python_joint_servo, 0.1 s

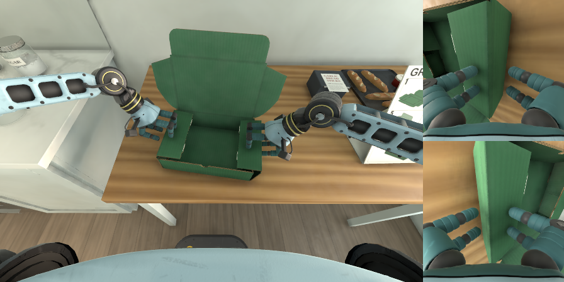R joints 68 68 -80 122 -86 57 148, 413 -134 54, 8 53 -85, 13 84 53, 43, tips 19 -29 113, 19 30 114, -19 31 114, -19 -29 114. L joints 105 53 -120 103 -57 56 116, 455 147 62, -7 -47 -88, 13 87 -48, 43, tips 19 29 114, 19 -31 115, -19 -31 115, -19 29 113. Torso joints 667. Base. Head 0 56. Camera 124 0 515, 56 0 -83, 0 -100 0
right.servo_j([1.185, 1.181, -1.395, 2.130, -1.502, 1.000, 2.577])
right.gripper.move(0.043)
right.move_thumb(0.019, -0.029, 0.113)
right.move_index(0.019, 0.030, 0.114)
right.move_middle(-0.019, 0.031, 0.114)
right.move_ring(-0.019, -0.029, 0.114)
left.servo_j([1.840, 0.933, -2.088, 1.800, -1.003, 0.979, 2.018])
left.gripper.move(0.043)
left.move_thumb(0.019, 0.029, 0.114)
left.move_index(0.019, -0.031, 0.115)
left.move_middle(-0.019, -0.031, 0.115)
left.move_ring(-0.019, 0.029, 0.113)
torso.move(0.667)
base.move(0.000, 0.000, 0.000)
head.move(0.002, 0.977)

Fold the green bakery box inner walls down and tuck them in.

right.servo_j([1.193, 1.167, -1.401, 2.130, -1.529, 1.020, 2.602])
right.gripper.move(0.044)
right.move_index(0.019, 0.031, 0.115)
right.move_middle(-0.019, 0.031, 0.115)
left.servo_j([1.855, 0.928, -2.081, 1.803, -1.000, 0.996, 2.034])
left.move_index(0.019, -0.032, 0.114)
left.move_middle(-0.019, -0.034, 0.115)
